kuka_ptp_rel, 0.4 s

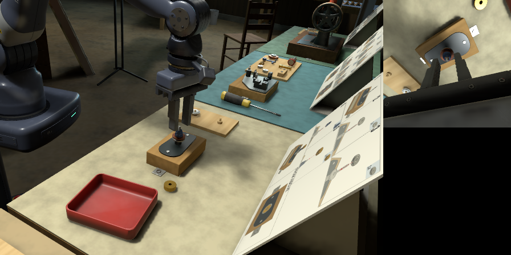R joints 11 39 70 0 70 -162, 565 -101 93, 1 0 -100, -49 -87 0, 30. Torso joints 437. Camera 702 -700 424, -16 86 -49, 97 23 9

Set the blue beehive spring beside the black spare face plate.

PTP_REL {A1 -0.12, A2 1.24, A3 1.32, A4 0.00, A5 -2.57, A6 0.12}
